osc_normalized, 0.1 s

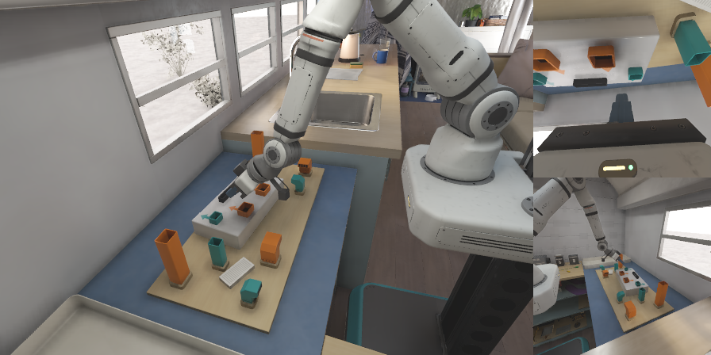R 630 161 163, 71 -9 -70, 12 99 -1, 0. Camera 315 735 628, 28 -79 -55, -95 -30 -6

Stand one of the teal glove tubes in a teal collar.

[-0.031, 0.127, -0.020, 0.009, -0.021, 0.020, 0.27]
